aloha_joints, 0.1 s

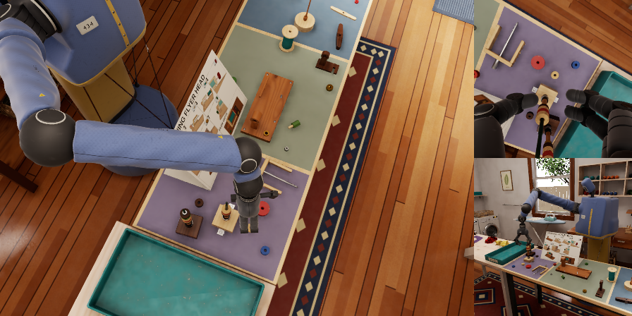R joints 117 22 -127 80 -66 25 -164, 933 -176 204, 7 0 -100, 65 -76 5, 44, tips 0 -36 165, 15 30 160, -15 31 160. Torso joints 648. Base. Camera 1058 -457 1430, -20 30 -93, 78 62 3
[2.038, 0.379, -2.212, 1.393, -1.156, 0.438, -2.864, 0.29, 0.000, -0.036, 0.165, 0.015, 0.030, 0.160, -0.015, 0.031, 0.160, 0.648, 0.000, 0.000, 0.000]

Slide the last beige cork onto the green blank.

[1.973, 0.363, -2.227, 1.355, -1.122, 0.423, -2.889, 0.28, 0.000, -0.033, 0.159, 0.015, 0.031, 0.160, -0.015, 0.030, 0.159, 0.648, 0.000, 0.000, -0.001]
